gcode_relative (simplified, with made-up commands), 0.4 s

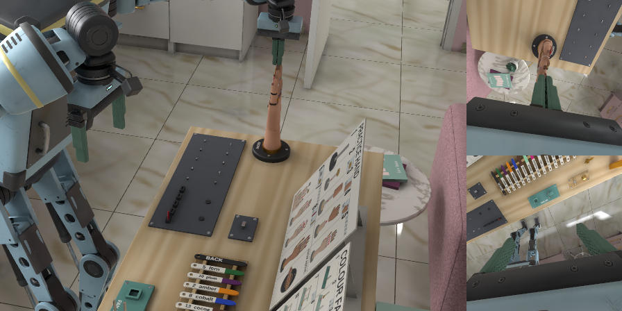R 401 -321 430, 0 0 -100, 0 -100 0, 110. L 479 400 283, 0 1 -100, -98 -20 0, 1. Base. Camera 1004 -1189 1100, -31 77 -56, 92 39 3

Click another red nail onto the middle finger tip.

T2 G91 G1 X0.4 Y0.0 Z0.6 A-0.2 B0.0 C0.0 S18.1
